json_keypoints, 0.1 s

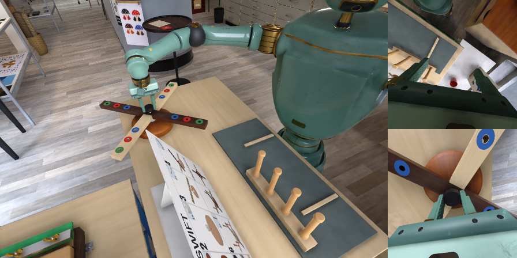R 594 -478 99, -1 -1 -100, 93 -37 -1, 37. L 420 326 278, 0 0 -100, 0 100 0, 110. Base. Camera 918 186 625, -47 -55 -69, -72 69 -5
{"right": {"points": [595.6, -477.7, 219.0, 567.7, -467.9, 99.3, 620.5, -488.9, 98.7]}, "left": {"points": [419.5, 325.6, 398.2, 419.5, 390.6, 278.2, 419.6, 260.6, 278.2]}, "base": [0.0, 0.0, 0.000]}

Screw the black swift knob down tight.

{"right": {"points": [597.9, -476.7, 218.6, 590.3, -469.0, 98.6, 603.2, -484.2, 98.5]}, "left": {"points": [420.5, 326.0, 397.7, 420.4, 391.0, 277.7, 420.6, 261.0, 277.7]}, "base": [0.1, -0.2, 0.000]}
